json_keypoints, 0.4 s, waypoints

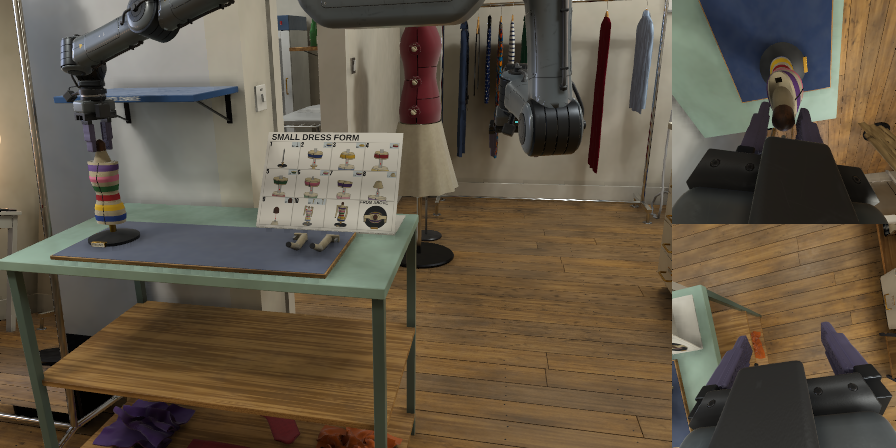R 429 -220 1048, 50 0 -87, 0 -100 0, 94. L 221 856 1078, -2 1 -100, -94 33 2, 38. Base. Camera -1108 -213 1327, 91 28 -30, 28 -96 -4
{"right": {"points": [369.0, -219.4, 1152.5, 428.7, -162.6, 1048.3, 428.8, -276.6, 1048.6]}, "left": {"points": [223.6, 854.4, 1198.3, 194.1, 865.7, 1079.0, 248.5, 846.4, 1077.7]}, "base": [0.0, 0.0, 0.000]}

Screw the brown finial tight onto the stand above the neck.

{"right": {"points": [368.9, -219.4, 1152.3, 428.7, -162.6, 1048.2, 428.7, -276.6, 1048.4]}, "left": {"points": [224.5, 856.1, 1198.9, 193.8, 849.0, 1079.6, 249.8, 863.0, 1078.3]}, "base": [-0.1, -0.1, 0.000]}
